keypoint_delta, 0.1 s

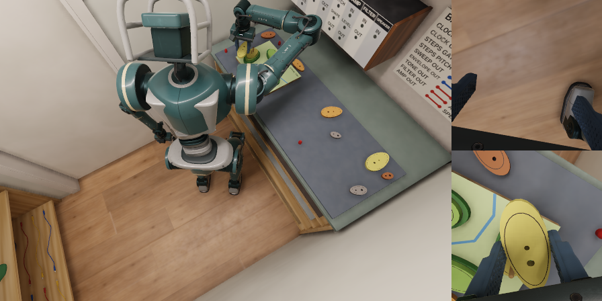R 16 857 907, 0 100 0, -93 0 36, 48. L -541 1433 670, -1 100 0, 100 1 -9, 110. Base. Camera 1773, -8 92 38, 100 8 0

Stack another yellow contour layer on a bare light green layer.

R530491502478499483526500516 L500500500 B500500500
